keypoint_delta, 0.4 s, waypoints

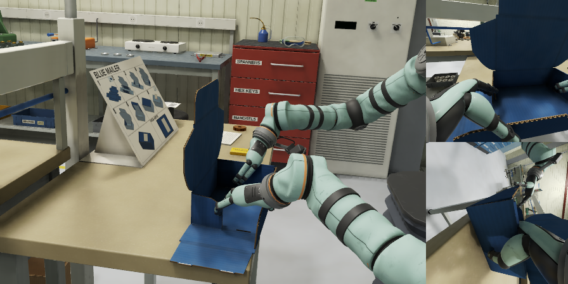R 86 431 1087, -51 86 10, -24 -3 -97, 3, tips 12 32 102, 16 48 101, 4 48 103. L 86 397 855, 8 71 70, 100 -7 -4, 81, tips 12 11 103, 20 -86 105, 1 -94 104. Base. Camera 1255, 1 29 96, 100 -4 0

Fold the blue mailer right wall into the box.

R507498514488498468490493477t506536478i501487494m500489496 L500501501502499499503500499t500499501i498497498m502504501 B500500500
